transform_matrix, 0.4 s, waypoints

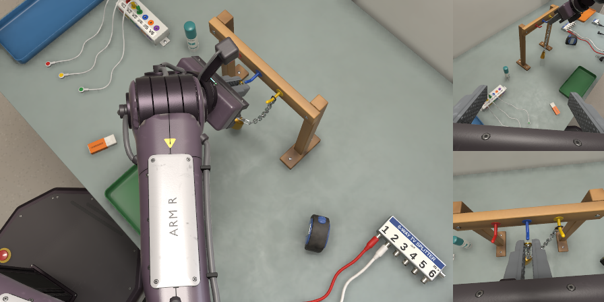R 502 -352 282, 61 -16 -78, -26 -97 0, 9. L 401 68 443, 35 -69 -63, -91 -42 -5, 110. Camera 232 -523 1005, 22 17 -96, 52 -85 -3
right matrix: 0.750 -0.257 0.610 0.502 -0.199 -0.966 -0.162 -0.352 0.631 0.000 -0.776 0.282; gripper: 0.009
left matrix: 0.226 -0.908 0.352 0.401 -0.591 -0.415 -0.692 0.068 0.775 -0.052 -0.630 0.443; gripper: 0.110

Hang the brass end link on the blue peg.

right matrix: 0.749 -0.257 0.611 0.507 -0.199 -0.966 -0.163 -0.353 0.632 0.001 -0.775 0.277; gripper: 0.006
left matrix: 0.225 -0.908 0.353 0.402 -0.590 -0.415 -0.692 0.068 0.775 -0.053 -0.630 0.443
